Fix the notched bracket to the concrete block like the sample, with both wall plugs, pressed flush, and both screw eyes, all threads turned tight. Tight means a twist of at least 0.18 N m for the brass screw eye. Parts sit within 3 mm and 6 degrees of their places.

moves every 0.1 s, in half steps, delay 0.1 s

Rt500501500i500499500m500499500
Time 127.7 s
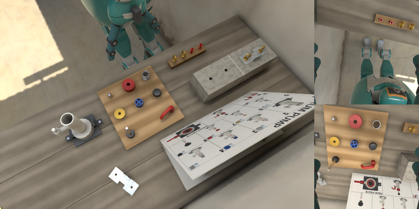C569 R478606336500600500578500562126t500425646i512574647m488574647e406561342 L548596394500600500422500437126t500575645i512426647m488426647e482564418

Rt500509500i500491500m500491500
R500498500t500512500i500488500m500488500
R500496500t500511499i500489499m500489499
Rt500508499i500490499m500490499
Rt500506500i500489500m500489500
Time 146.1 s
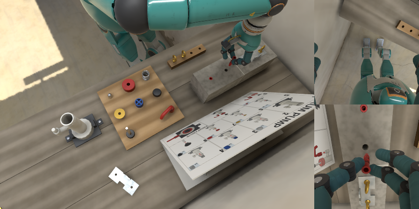C569 R558638342500600501450499586009t500489644i512520647m488509645e484578334 L565596412500600500439500421126t500575645i512426647m488426647e496564420

R493532496e499502498
R498530499
R500526500
R500530500
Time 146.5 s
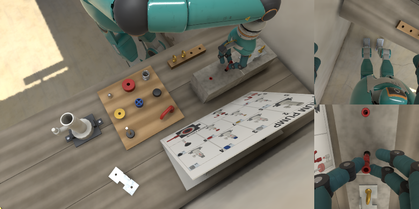C569 R556644341500600497450502586009t500489644i512520647m488509645e484579333 L565596412500600500439500421126t500575645i512426647m488426647e496564420

R500530500
R498528501
R500516500
hold
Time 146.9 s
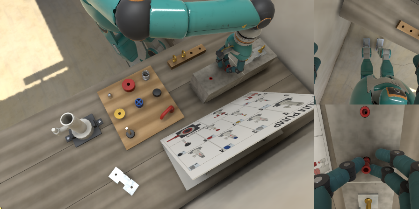C569 R556650341500600497450502586009t500489644i512520647m488509645e484582332 L565596412500600500439500421126t500575645i512426647m488426647e496564420

hold
hold
Rt500500501m500500501
Rt500499500m500499500
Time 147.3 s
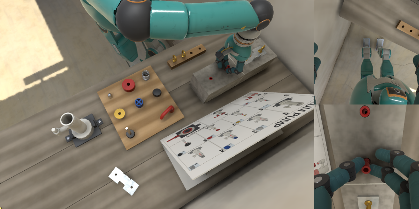C569 R556651341500600497450502586009t500489644i512520647m488509645e484582332 L565596412500600500439500421126t500575645i512426647m488426647e496564420

Rt500499500i500502500m500501500
Rt500497499i500503500m500502499
R500498500t500496500i500505500m500504500
R500496500i500503500m500504500
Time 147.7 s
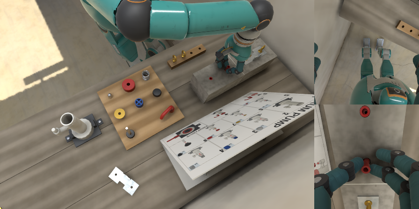C569 R556651341500600497450502586012t500487645i512522647m488510645e484582332 L565596412500600500439500421126t500575645i512426647m488426647e496564420

R501482502501500502500t500495501i500499500m500506501
R499468502505500503500t500495501i500496500m500506501
R499468511514500505500m500505501
R496480516521500509500m500504501
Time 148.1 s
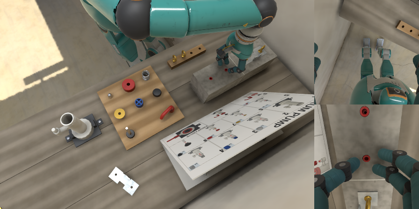C569 R556647341499600498450501586021t500481645i512523647m488516646e484581333 L565596412500600500439500421126t500575645i512426647m488426647e496564420

R495498520524500512500t500499500
R496510517523500510500
R499524511514500507500e511516501
R499534504505500503500e508514500
